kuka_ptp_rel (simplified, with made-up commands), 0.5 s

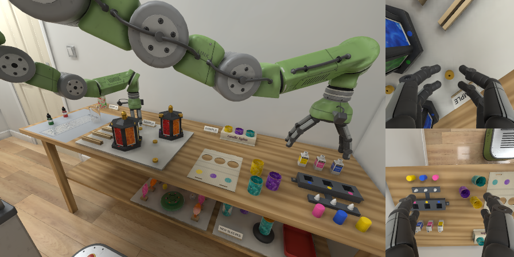R joints 58 67 -12 50 131 133 -17, 413 -719 232, 0 0 -100, 0 100 0, 126, tips 18 -74 147, 18 74 147, -18 74 147, -18 -74 147. L joints -9 24 23 48 142 116 14, 598 112 66, 0 0 -100, 72 69 0, 34, tips 19 25 147, 18 -25 147, -18 -25 146, -18 25 147. Torso joints 788. Base. Camera -152 -526 499, 84 32 -44, 37 -93 4

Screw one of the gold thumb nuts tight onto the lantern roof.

L: PTP_REL {A1 -0.01, A2 0.44, A3 -1.64, A4 -0.51, A5 1.21, A6 -2.67, A7 1.79}
L: GRIP(34.9)
